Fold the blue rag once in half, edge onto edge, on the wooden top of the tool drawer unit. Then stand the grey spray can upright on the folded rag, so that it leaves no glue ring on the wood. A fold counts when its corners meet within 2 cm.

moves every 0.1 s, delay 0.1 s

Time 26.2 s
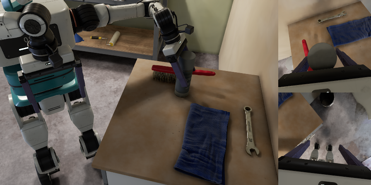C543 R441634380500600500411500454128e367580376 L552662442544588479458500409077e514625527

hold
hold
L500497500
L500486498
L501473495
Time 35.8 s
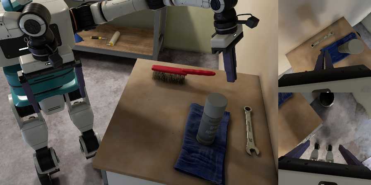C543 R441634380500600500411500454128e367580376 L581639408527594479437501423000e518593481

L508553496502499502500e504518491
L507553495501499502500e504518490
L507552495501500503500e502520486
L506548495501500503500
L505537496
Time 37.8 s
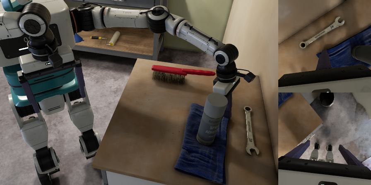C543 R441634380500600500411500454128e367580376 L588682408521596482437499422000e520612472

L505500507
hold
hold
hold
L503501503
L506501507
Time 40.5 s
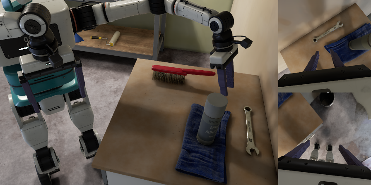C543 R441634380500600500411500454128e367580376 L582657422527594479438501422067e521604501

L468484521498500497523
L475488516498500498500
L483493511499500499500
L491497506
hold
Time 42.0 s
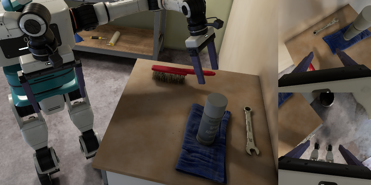C543 R441634380500600500411500454128e367580376 L568650431532592476438501422100e519610514

done
